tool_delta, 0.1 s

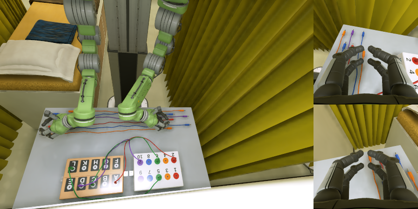R -411 735 273, -81 58 -4, 3 11 99, 8, tips 18 -12 147, 18 12 146, -18 13 147, -18 -13 147. L 164 738 351, 80 59 11, 21 -9 -97, 8, tips 18 12 147, 18 -12 147, -18 -13 147, -18 13 147. Base. Camera 851, 14 84 53, 99 -16 0

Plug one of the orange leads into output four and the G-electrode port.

R491515535505509485499t500500499i500500500m500500500r500500500 L488492530496511513501t500500500i500500500m500500500r500501500 B500500500
